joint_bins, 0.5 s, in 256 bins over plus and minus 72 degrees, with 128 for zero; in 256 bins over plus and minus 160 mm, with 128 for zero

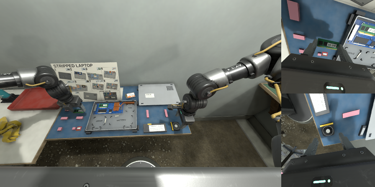R joints 102 30 -127 133 -60 -12 -86, 375 -231 89, 1 0 -100, 100 5 1, 68. L joints 97 57 -119 108 -67 -3 -38, 455 415 74, 0 1 -100, 4 -100 0, 67. Torso joints 775. Base. Head 0 50. Camera 128 0 644, 64 0 -77, 0 -100 0

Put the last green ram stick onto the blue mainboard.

129 128 128 129 128 129 129 159 125 100 133 127 128 129 155 142 125 128 128 128 128 128
